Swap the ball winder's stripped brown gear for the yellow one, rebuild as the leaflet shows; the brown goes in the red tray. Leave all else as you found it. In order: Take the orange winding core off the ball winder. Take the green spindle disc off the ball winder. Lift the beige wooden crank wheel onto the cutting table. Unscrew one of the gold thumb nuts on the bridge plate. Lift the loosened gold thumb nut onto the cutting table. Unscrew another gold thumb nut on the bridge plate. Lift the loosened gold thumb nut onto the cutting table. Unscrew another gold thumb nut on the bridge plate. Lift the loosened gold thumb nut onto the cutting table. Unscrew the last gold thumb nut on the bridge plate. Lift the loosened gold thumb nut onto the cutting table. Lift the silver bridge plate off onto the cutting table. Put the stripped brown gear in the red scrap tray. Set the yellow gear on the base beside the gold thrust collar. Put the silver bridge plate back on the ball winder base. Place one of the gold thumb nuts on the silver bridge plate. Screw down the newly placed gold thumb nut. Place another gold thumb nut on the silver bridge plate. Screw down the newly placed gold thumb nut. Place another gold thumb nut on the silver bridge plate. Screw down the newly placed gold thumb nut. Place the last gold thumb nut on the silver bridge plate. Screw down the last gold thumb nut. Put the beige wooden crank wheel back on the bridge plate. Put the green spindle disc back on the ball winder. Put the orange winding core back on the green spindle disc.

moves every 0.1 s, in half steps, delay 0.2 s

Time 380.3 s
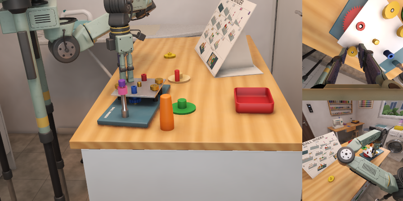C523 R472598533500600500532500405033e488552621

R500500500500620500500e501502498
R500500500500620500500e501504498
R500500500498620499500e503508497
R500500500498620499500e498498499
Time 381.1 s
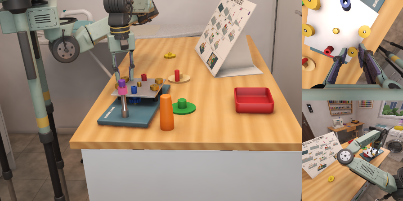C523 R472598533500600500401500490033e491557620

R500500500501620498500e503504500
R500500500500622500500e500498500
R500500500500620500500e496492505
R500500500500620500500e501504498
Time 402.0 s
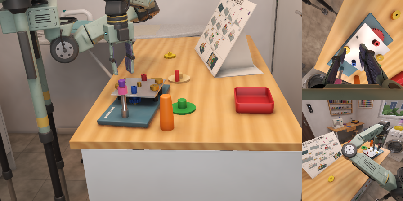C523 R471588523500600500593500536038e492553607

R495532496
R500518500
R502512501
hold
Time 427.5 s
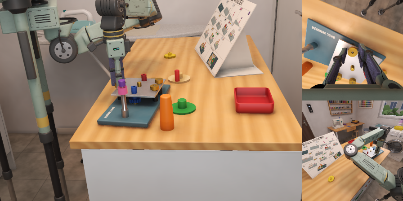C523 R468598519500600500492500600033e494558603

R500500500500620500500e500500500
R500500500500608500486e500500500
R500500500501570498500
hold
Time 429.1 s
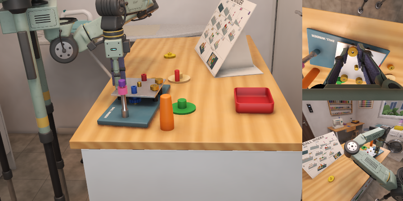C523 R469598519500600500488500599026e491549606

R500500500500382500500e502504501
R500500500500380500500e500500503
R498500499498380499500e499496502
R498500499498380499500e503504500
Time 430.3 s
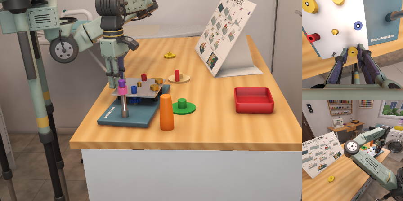C523 R469598519501600500461500408026e490549606

R501500498499378502500e497496503
R500500500500392500500e500500500
R500498500500430500500
R500494500
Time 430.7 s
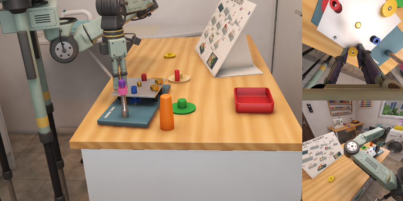C523 R469598519500600500547500412026e490549606

R500494500500496500500
hold
hold
R500490500500524500500e507514492
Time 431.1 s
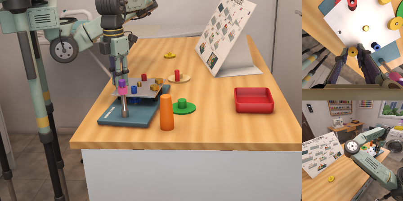C523 R468597519500600500564500423026e490548606

R503478500500550500500e511522491
R507464501500570500500e510520488
R519454503500578500500e510520488
R550462506500584500500e508520499
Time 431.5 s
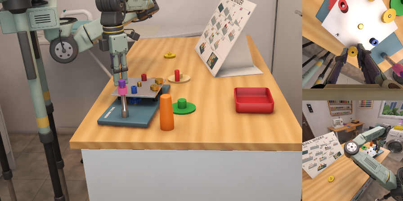C523 R469594519500600500544500410026e491551605

R585480512501586498500e500508518
R602500516501586498500e494498529
R603510518500586497500e494498529
R606516517498586499500e500508521
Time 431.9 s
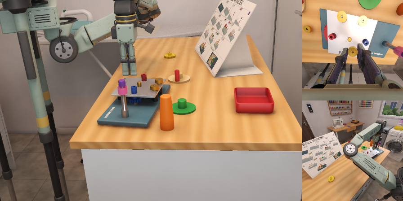C523 R482587521499600500483500401026e493554606

R608518516498588499500e501508514
R608518516500588497500e502508507
R602520516500586497500e504514501
R589538513500586497500e504512501
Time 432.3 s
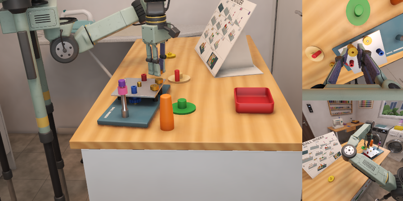C523 R504591524499600500428499431026e492555610

R575558511500588497500e506524505
R544572507500588497500
R514576502498584499500
R501560498498578499500e502516510
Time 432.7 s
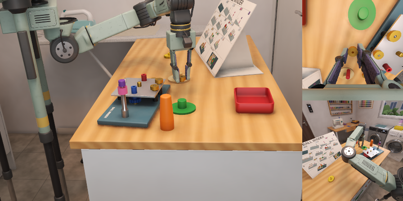C523 R522600527500600500401500487026e494559610

R498538499500564500500e499498504
R498518499500536500500
R498512499500512500500
hold
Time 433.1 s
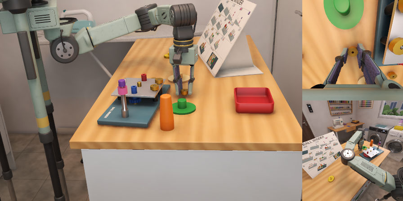C523 R522611527500600500408500538026e495564612

R500502500500500500512
hold
hold
hold
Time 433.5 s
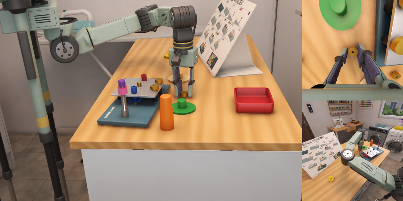C523 R522612527500600500408500540030e495565612

hold
hold
R500484500
R500464500500506500500
R500448500500532500500
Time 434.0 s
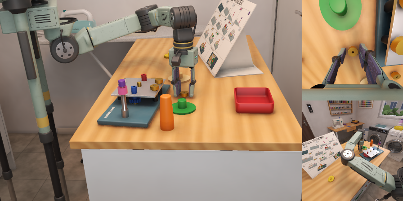C523 R522612527500600500408500540038e495565612

R498440499500562500500
R493438496500584500500
R487444491500594500500e492466488
R473456482500598500500e492466485
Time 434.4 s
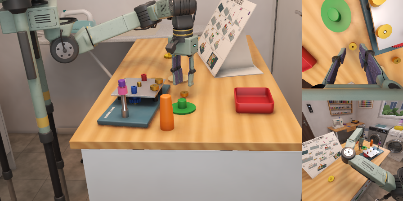C523 R522600527500600500425500566038e494561610

R458468475500598500500
R451474468500600500500
R452476470500598500500e502496476
R451478468500600500500e495480478
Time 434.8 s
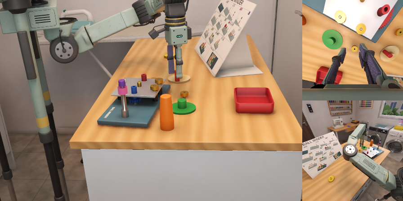C523 R515592523500600500488500599038e493556607

R448484468500600500500e497484476
R451498468500598500500
R452512470500598500500
R463532476500584500500
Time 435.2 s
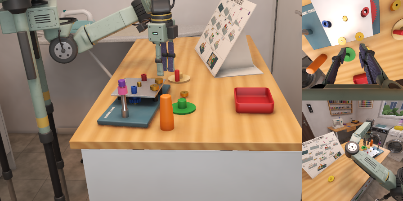C523 R505588516500600500557500582038e493554602

R475544483500564500500e504510495
R490542494500536500500e499496507
R498528499
R500518500
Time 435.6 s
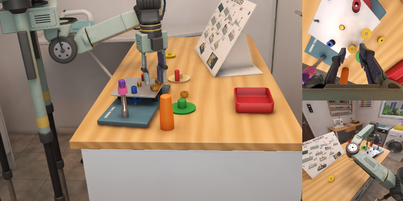C523 R498595511501600500592500539038e494558598

R500512500
hold
R500502500
hold
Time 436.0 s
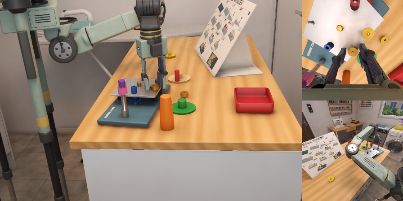C523 R497598511500600500593500537038e495558599

hold
hold
hold
R501502498500500500481
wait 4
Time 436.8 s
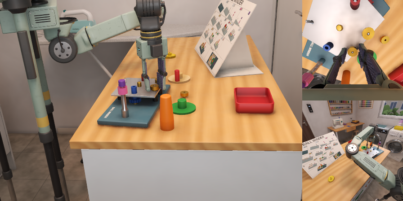C523 R498599511500600500593500538030e495559599

hold
R500500500500500500492
hold
R500500500500492500500
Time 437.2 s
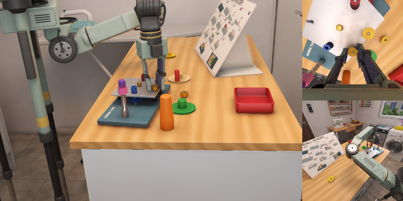C523 R498599511500600500593500538026e495559599

R500500500500450500500
R500500500500406500500
R500500500500386500500
R500500500500382500500
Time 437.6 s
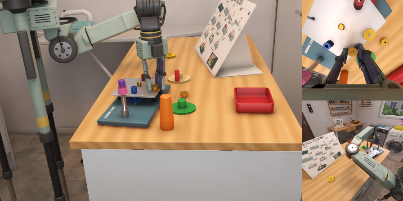C523 R498599511500600500586500551026e494558600

R500500500500380500500
R500500500499380502500e493484502
R500500500499378502500e496492502
R500500500500380500500e499498502
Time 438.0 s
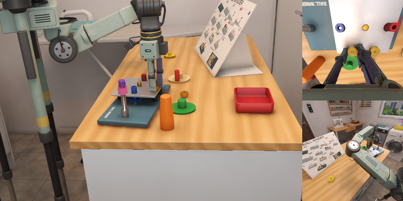C523 R498599511500600500517500599026e492551601

R500500500500378500500e499498502
R501500498500380500500e500502500
R501500498500380500500e500500500
R501500498500380500500e503504500
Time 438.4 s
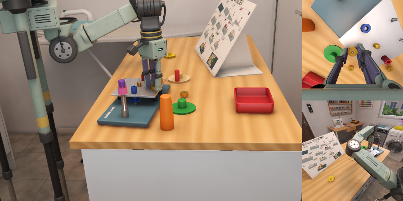C523 R498599511500600500433500574026e491550601

R501500498500382500500e500500500
R501500498500378500500e497494500
R501500498498378499500e499498502
R501500498498376499500e500500500
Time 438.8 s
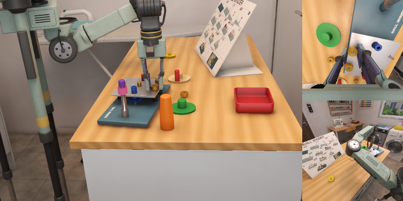C523 R498599512500600500400500496026e491550601

R501500498500378500500e502504501
R501500498500378500500e500500500
R501500498500378500500e501504498
R501500498500378500500e500500500
